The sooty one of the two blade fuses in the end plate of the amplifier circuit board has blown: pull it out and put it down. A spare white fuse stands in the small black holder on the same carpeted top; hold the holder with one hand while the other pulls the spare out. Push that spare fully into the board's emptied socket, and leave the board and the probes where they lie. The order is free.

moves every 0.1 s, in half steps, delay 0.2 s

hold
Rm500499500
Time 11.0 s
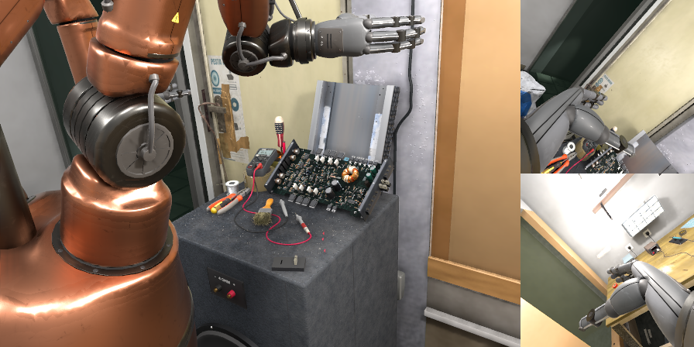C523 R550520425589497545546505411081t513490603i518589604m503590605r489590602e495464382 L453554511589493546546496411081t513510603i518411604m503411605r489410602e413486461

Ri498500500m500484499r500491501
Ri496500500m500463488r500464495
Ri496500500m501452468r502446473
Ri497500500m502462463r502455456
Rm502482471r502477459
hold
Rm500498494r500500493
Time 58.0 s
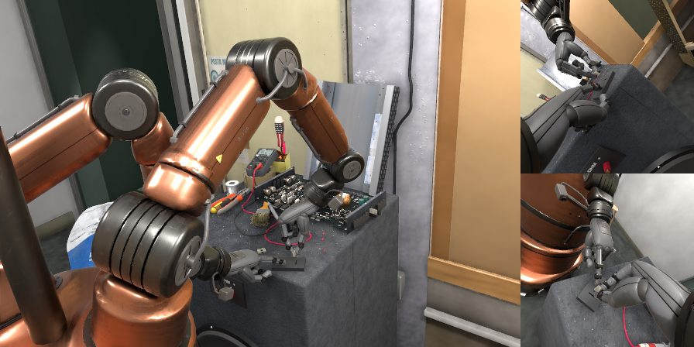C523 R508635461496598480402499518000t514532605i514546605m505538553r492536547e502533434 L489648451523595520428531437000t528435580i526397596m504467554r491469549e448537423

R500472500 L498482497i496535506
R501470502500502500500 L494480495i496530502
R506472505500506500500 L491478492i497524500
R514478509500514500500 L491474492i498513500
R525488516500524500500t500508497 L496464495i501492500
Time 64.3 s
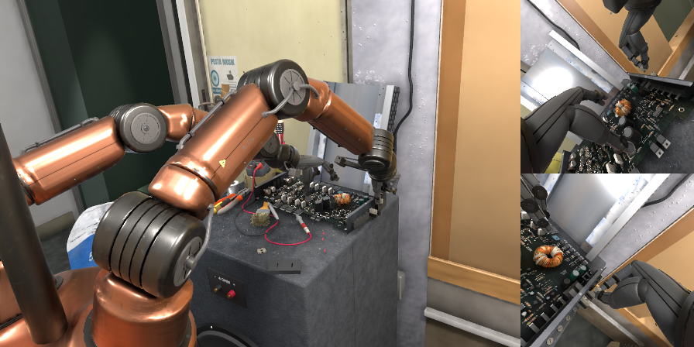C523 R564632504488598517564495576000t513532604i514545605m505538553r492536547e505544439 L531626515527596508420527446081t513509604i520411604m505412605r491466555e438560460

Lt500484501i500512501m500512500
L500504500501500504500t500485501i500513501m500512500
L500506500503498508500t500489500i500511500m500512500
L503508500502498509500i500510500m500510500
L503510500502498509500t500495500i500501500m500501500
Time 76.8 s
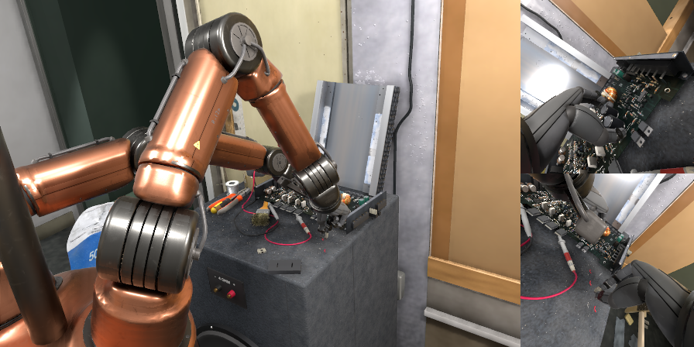C523 R526637477475596513574510567000t513532604i514545605m505538553r492536547e487525435 L531638515517598511419521446040t513488604i519436605m505434605r492464547e443572457

hold
hold
hold
R500502503
R498504501
R500506500
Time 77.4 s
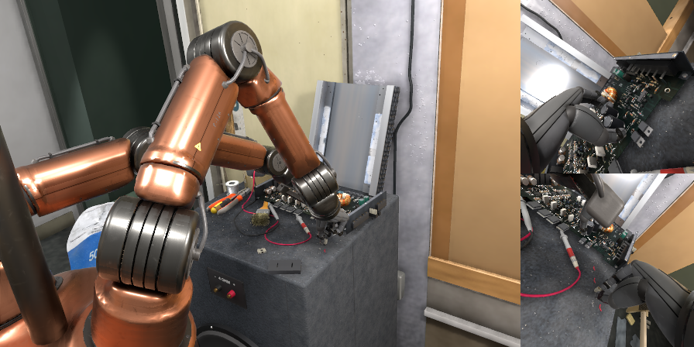C523 R526641477475596513574510567000t513532604i514545605m505538553r492536547e487528439 L531638515517598511419521446040t513488604i519436605m505434605r492464547e443572457

hold
R502504499
hold
hold
R500502500
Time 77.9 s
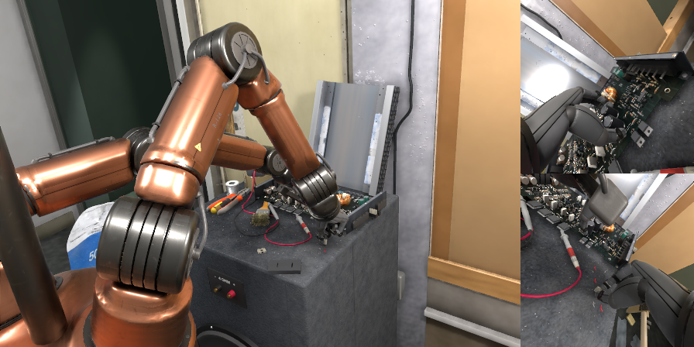C523 R526641477475596513574510567000t513532604i514545605m505538553r492536547e487529439 L531638515517598511419521446040t513488604i519436605m505434605r492464547e443572457

R500500500
hold
R500500500
hold
hold
Rt501504499i501496498
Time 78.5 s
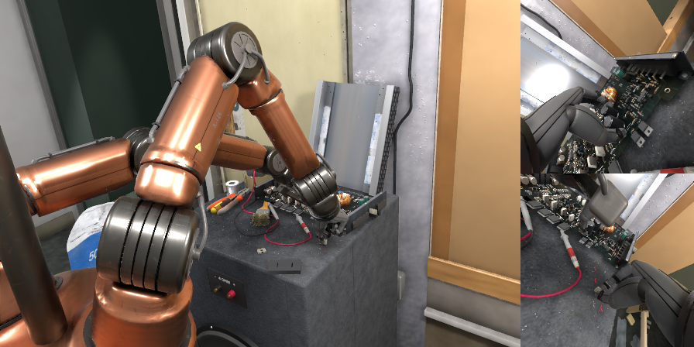C523 R526641477475596513574510567000t513532604i514545605m505538553r492536547e487529439 L531638515517598511419521446040t513488604i519436605m505434605r492464547e443572457

Rt501500500i500499500
Rt500498500i500502500
Rt500498500i500502500
hold
hold
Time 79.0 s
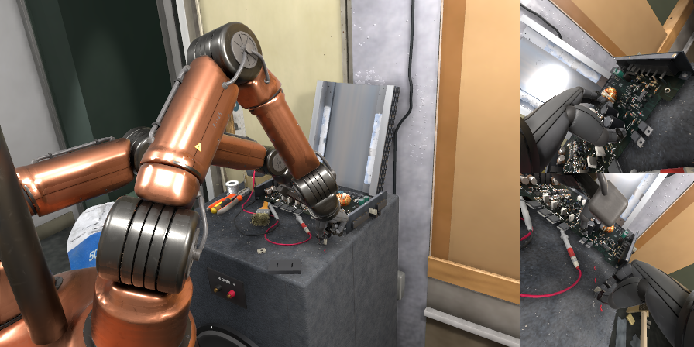C523 R526641477475596513574510567000t513531605i514546605m505538553r492536547e487529439 L531638515517598511419521446040t513488604i519436605m505434605r492464547e443572457

hold
R502500499i500502500m500498503r500499504
R503500498m500499503 Lt503475495m501515495
R505500496m500499507r500499504
Rr500499504
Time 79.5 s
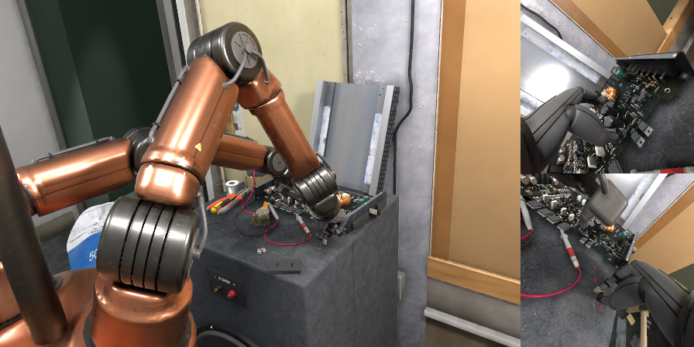C523 R526641477475596513574511567000t513530605i514548605m505537554r492535549e487529439 L531638515517598511419521446040t513488604i519436605m505434605r492464547e443572457

Rm500500503r500499504
Rm500500502
Rm500500502r500500502
Ri499500500
Rt500505500i500496500m500500502
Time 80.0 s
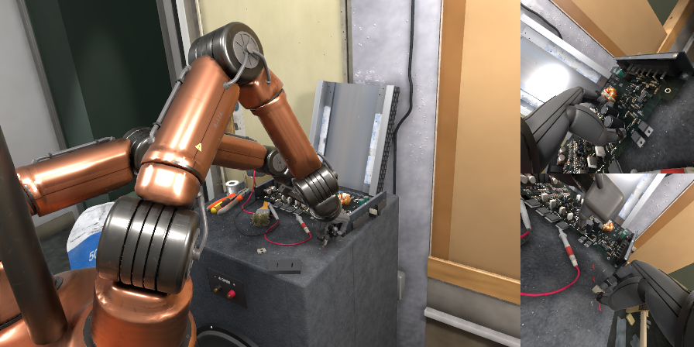C523 R526641477475596513574510567000t513530605i514549605m505536560r492534555e488529439 L531638515517598511419520445041t513488604i519436605m506434605r492464547e443572457

hold
R499500498t500505500
R498502497t500503499
Rt500507497i501493497m500500498r500500498
Rt500508496i501492496m500500497
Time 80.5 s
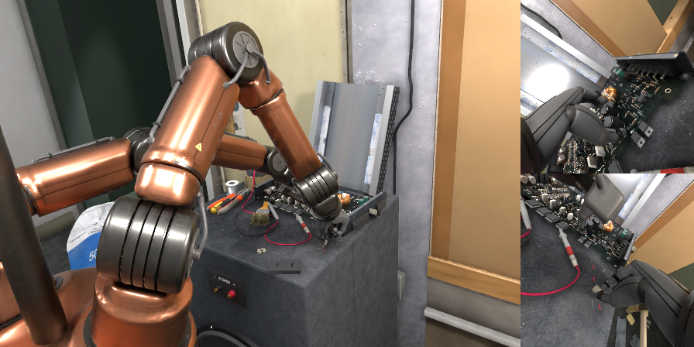C523 R526641476475596513574510567000t513532605i513548606m505536562r492534555e487528439 L531638515517598511419520445041t513488604i519436605m506434605r492464547e443572457

Rt500509497i501491497r500500497
Rm500500497
Rm500500497r500500498
Rt500509497r500500498
hold
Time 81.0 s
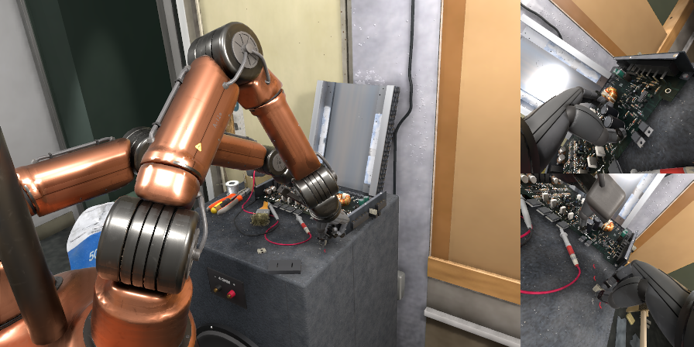C523 R526641476475596513574511567000t513533604i514547605m505536559r492534552e487529439 L531638515517598511419520445041t513488604i519436605m506434605r492464547e443572457

R500496500m500500497r500500498
R500490500
R503480500r500500498
R506470498m500500498r500501498e502476479
R517466502502498499500e508478477
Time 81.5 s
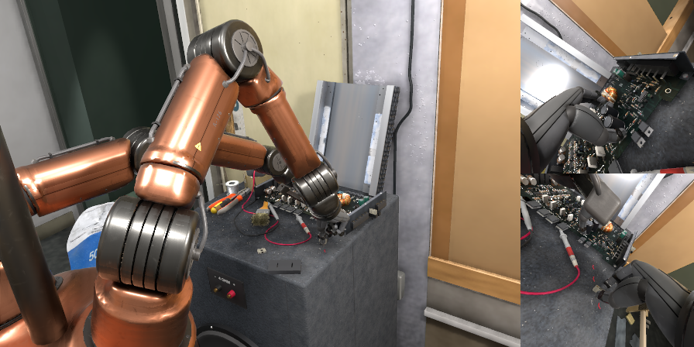C523 R526639476475596513574510567000t512533604i514546605m505537555r492534549e488527437 L531638515517598511419520445041t513488604i519436605m506434605r492464547e443572457

R534470509505496496500e520488480
R552478519508496497500t502509497m500501499r500501499e531502484
R561486524509494496500
R566490528510494493500
R566492531510494493500
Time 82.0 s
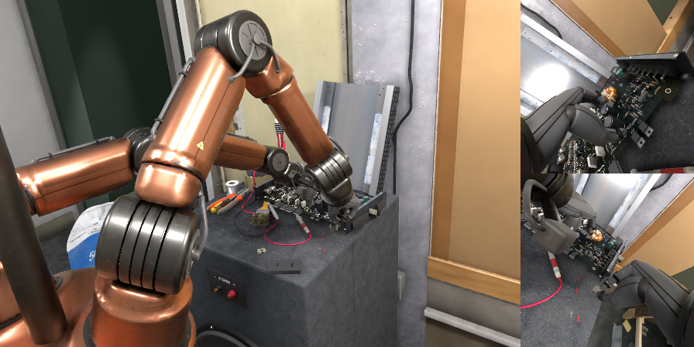C523 R536632479477596517572505570000t512533604i514546605m506537553r492536547e493525432 L531638515517598511419520445041t513488604i519436605m506434605r492464547e443572457

R562494536506496495500
R558496544503498498500
R553498550
R551500554e518544521
R550500553e512548526
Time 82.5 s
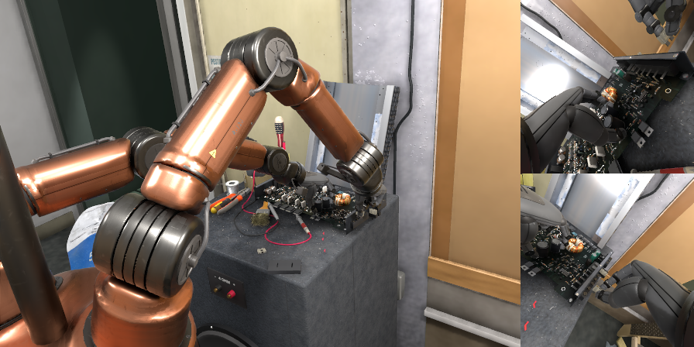C523 R553631490480596521569499572000t513533604i514546605m506538553r492536547e502533433 L531638515517598511419520445041t513488604i519436605m506434605r492464547e443572457

R550500553
R540504543
R521514532
R507520520
R500518510
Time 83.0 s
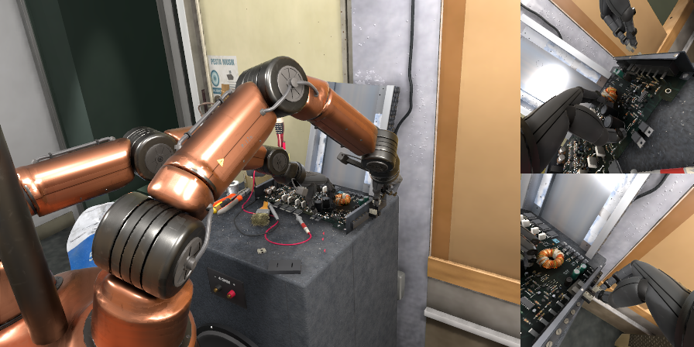C523 R563632502479596521569499572000t513533604i514546605m506538553r492536547e505545439 L531638515517598511419520445041t513488604i519436605m506434605r492464547e443572457

R498512504
hold
hold
hold
R500504503
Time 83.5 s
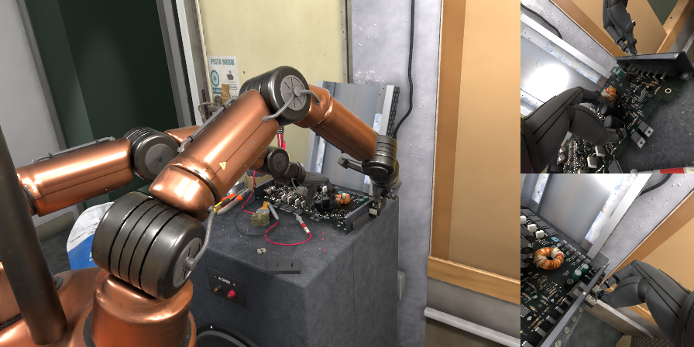C523 R563635503480596521569499572000t513533604i514546605m506538553r492536547e505548440 L531638515517598511419520445041t513488604i519436605m506434605r492464547e443572457

R498508504500500497500 Lt504474495
R498510504
R498508501499502498500
hold
hold
hold
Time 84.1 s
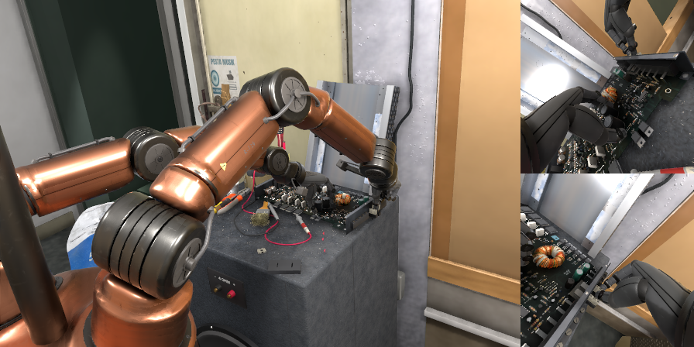C523 R563637504481596521570498571000t513533604i514546605m506538553r492536547e505548440 L531638515517598511419520445041t513488605i520436605m506434605r492464547e443572457

R501500502
R501498502
R502498499502500499500
R503498498506500498500
R502502499
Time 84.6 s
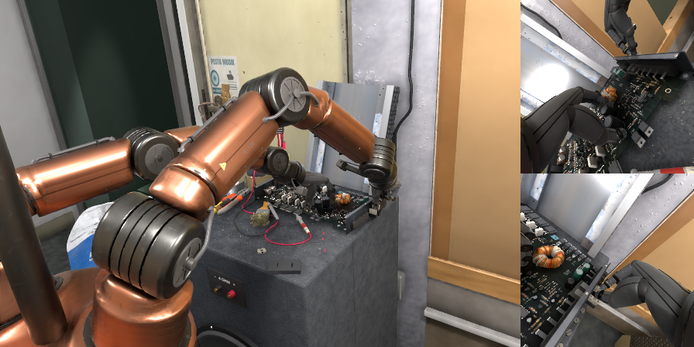C523 R563636504481596521570498571000t513533604i514546605m506538553r492536547e505548440 L531638515517598511419520446041t513488605i520436605m506434605r492464547e443572457

R502504499
R500506500
R500506500
R500506500
hold
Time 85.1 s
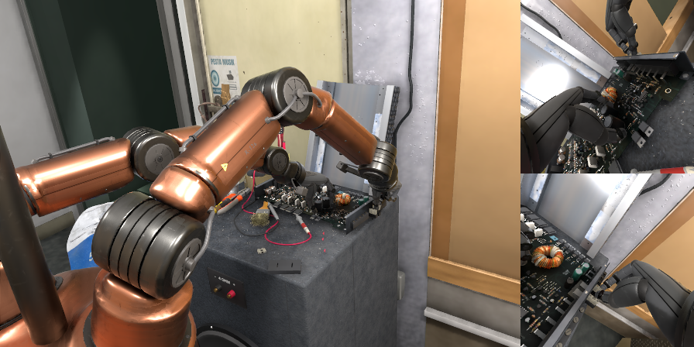C523 R563637504482596524570496571000t513533604i514546605m506538553r492536547e506548439 L531638515517598511419520446041t513488605i520436605m506434605r492464547e443572457

hold
R500502500
R500500500
hold
R499500498
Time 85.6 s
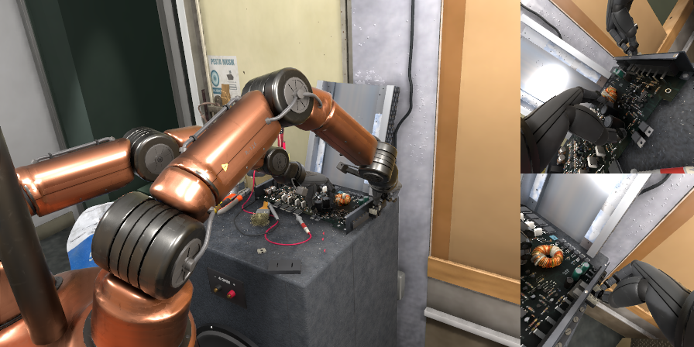C523 R563637504482596524570496571000t513533604i514546605m506538553r492536547e506548439 L531638515517598511419520446041t513488605i520436605m506434605r492464547e443572457

R499502498
R497504500
R498506501
R500508500
hold
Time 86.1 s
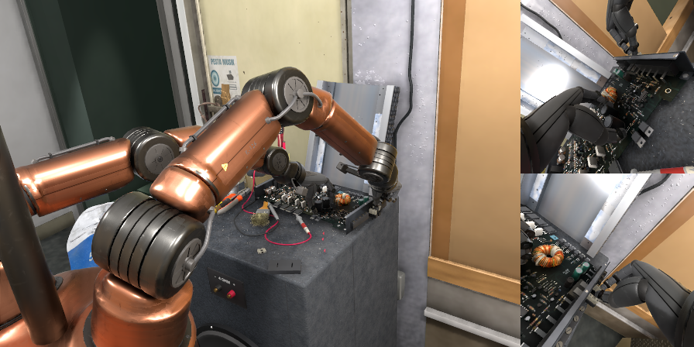C523 R563637503482596524570496571000t513534604i514546605m506538553r492536547e506548439 L531638515517598511419520446041t513488605i520436605m506434605r492464547e443572457

hold
hold
R500502500
R500498500
R500494500
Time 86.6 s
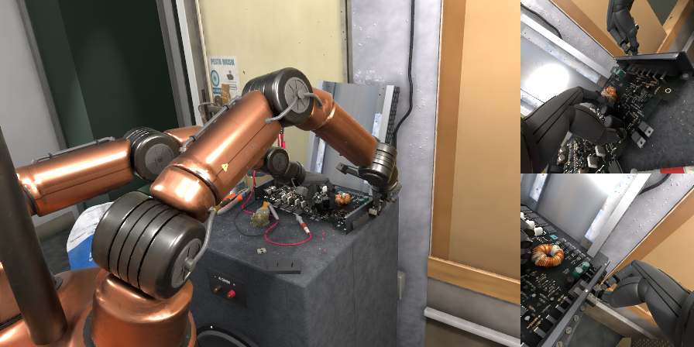C523 R563637503482596524570496571000t513534604i514546605m506538553r492536547e507548439 L531638515517598511419520446041t513488605i520436605m506434605r492464547e443572457

R500492500
R500494500
hold
hold
R500502500
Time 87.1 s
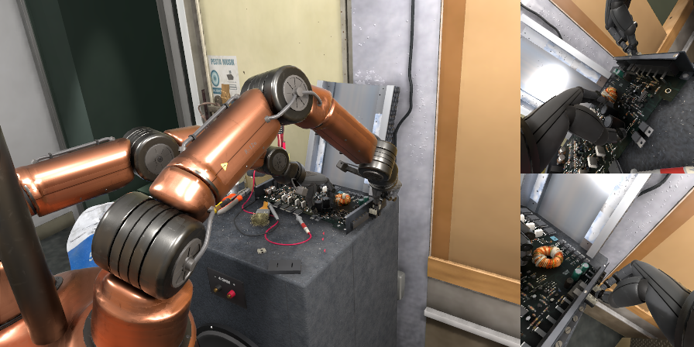C523 R563636503482596523570496571000t513533604i514546605m506538553r492536547e506547439 L531638515517598511419520446041t513488605i520436605m506434605r492464547e443572457

R500506500
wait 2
Lt505474494i499514497m499514496
hold
Rt502508498
R498502501498500504500
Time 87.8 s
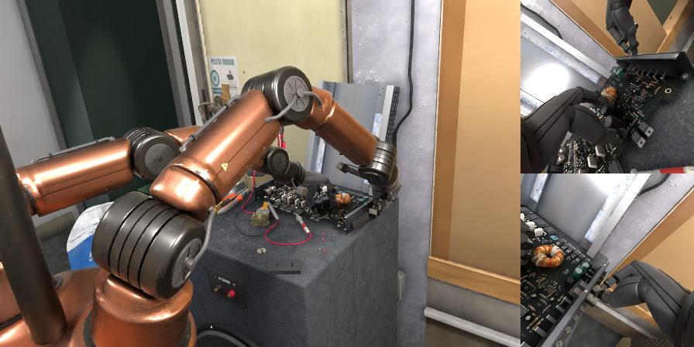C523 R563637503482596523570496571000t513533604i514546605m506538553r492536547e506547439 L531638515517598511419520446040t513488605i520436605m505434605r492464547e443572457

R498502501495500506500
hold
R500502500497500502500
hold
hold
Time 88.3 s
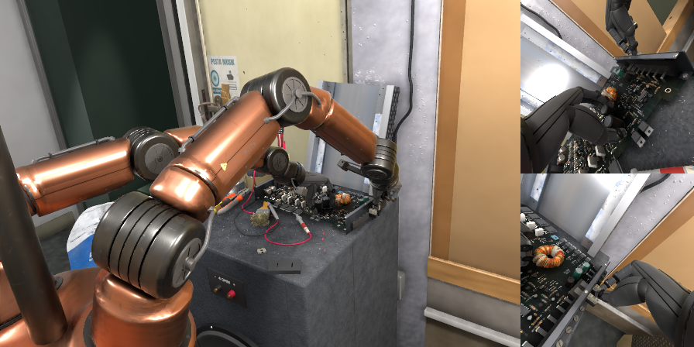C523 R563637503479596521570500571000t514534605i514546605m506538553r492536547e506549440 L531638515517598511419520446040t513488604i521436605m505434605r492464547e443572457

R500504500
R500506500
R499508498
R497510500
hold
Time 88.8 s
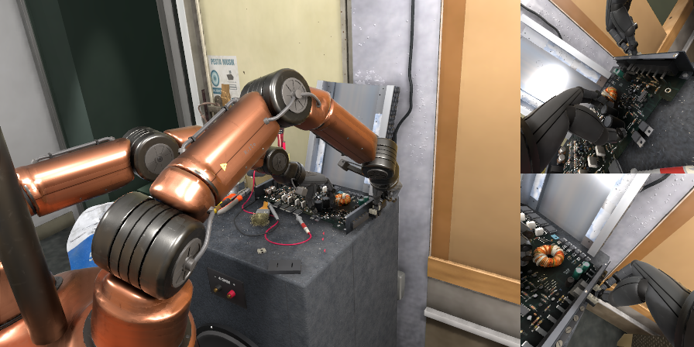C523 R563637503479596521570500571000t514534605i514547605m506538553r492536547e506549440 L531638515517598511419520446040t513488604i521436605m505434605r492464547e443572457

hold
hold
R500510500t501511495i502486494
R500512500t501515493i503483492
R497514500
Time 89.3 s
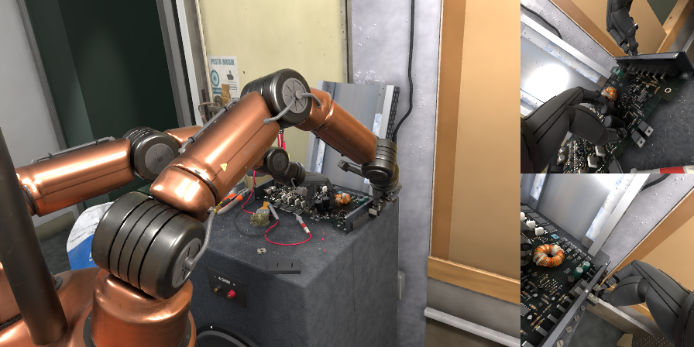C523 R563637503479596521570500571000t514534605i513547605m506538553r492536547e506549440 L531638515517598511419520446040t513488604i521436605m505434605r492464547e443572457

R497516500
Rt501515494
hold
hold
R494516499t501520492i502478489
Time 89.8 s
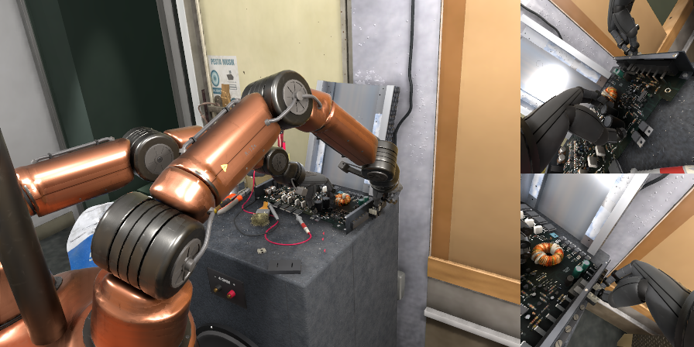C523 R563638503479596521570500571000t515534604i517546605m506538553r492536547e506550440 L531638515517598511419520446040t513488604i521436605m505434605r492464547e443572457

R493518500t501521491i502477488
R492522499
R492524499
Rt502522489
hold
hold
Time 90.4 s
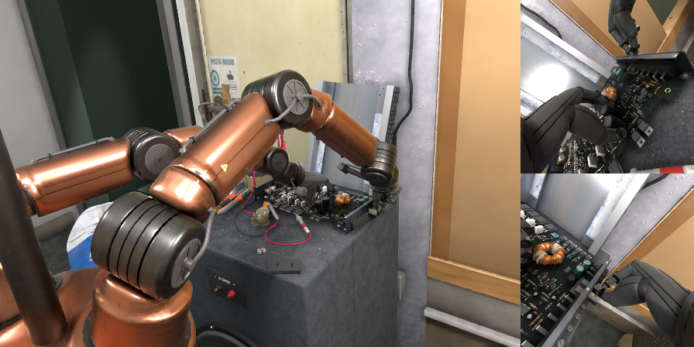C523 R563638503480595522571499571000t514536604i514547605m506538553r492536547e506549440 L531638515517598511419520446040t513488604i521436605m505434605r492464547e443572457

R493522500
R491524502t502522489
R490526503
R490526503
R490526503
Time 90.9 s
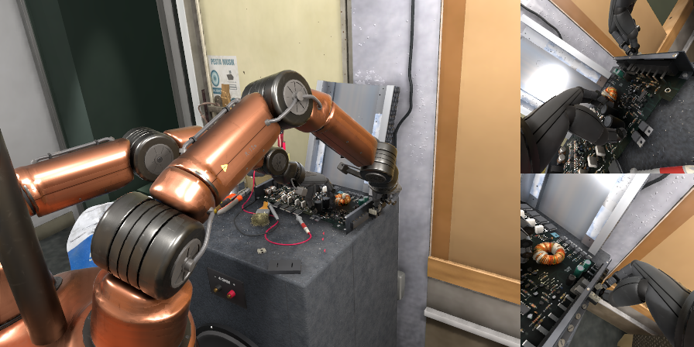C523 R563638503480595522571499571000t513537603i513547605m506538553r492536547e506550440 L531638515517598511419520446040t513487604i521436605m505434605r492464547e443572457

hold
hold
R494516502t502518491i504478489
R498506501t502516493i504480491
R500500500t501514494i503481492 Lt504475495i497515497
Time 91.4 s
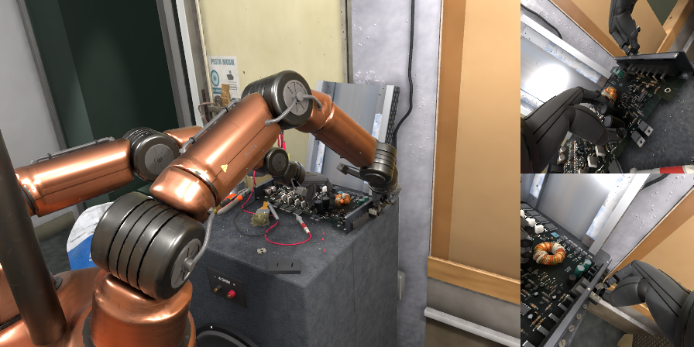C523 R563639503480595522571499571000t513537603i513548605m506538553r492536547e506550440 L531638515517598511419520446040t513487604i521436605m505434605r492464547e443572457

R500492500t501513495i503483493
R501484502t501512495i502484494
R501478504i500485494
R501476502i499486494
R503480498t503512495i502487495
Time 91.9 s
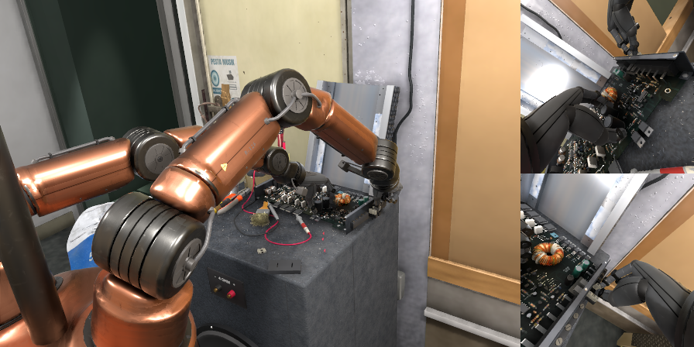C523 R563637503479596521570500571000t513536604i517547606m506538553r492536547e506549440 L531638515517598511418520446040t513488605i520436605m505434605r492464547e443572457

R503488500
R501496502t504512495
Ri502488495
hold
R500500500t503512496i502489496
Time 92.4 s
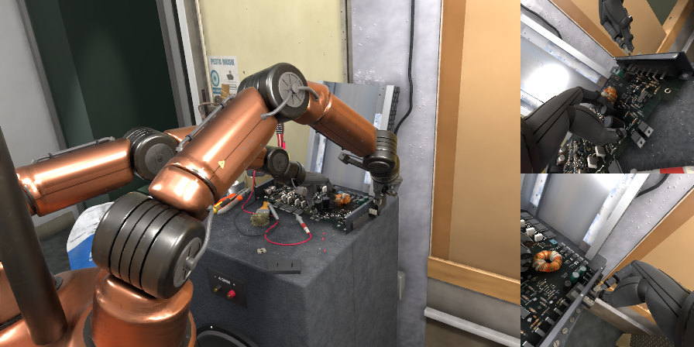C523 R563633503479596521570500571000t512535604i513547605m506538553r492536547e505546440 L531638515517598511418520446040t513488605i520436605m505434605r492464547e443572457

R498496497t503511496i502490496
R495492494t502510496i501491497
R488488484
R479488476500502497500i501492497
R466492465501508494500t502509497
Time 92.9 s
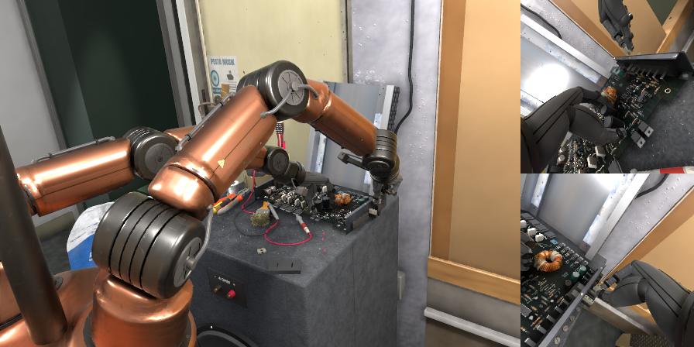C523 R563632502479596521570500571000t513535604i513547605m506538553r492536547e504543439 L531638515517598511418520446040t513488605i520436605m505434605r492464547e443572457

R456498458500512493500
R448502451498512491500e460452493
R446502451498512491500e435464516
R447502452498514491500
R448502454500514490500
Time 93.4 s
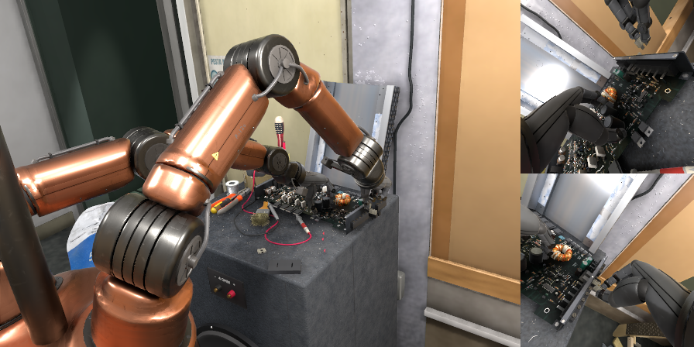C523 R552630491486597522576496565000t513535604i513547605m506538553r492536547e496531436 L531638515517598511418520446040t513488605i520436605m505434605r492464547e443572457

R447506460500512490500
R446510471500512493500
R444520482500510493500
R447526492501508494500
R463532500500506497500e448536531
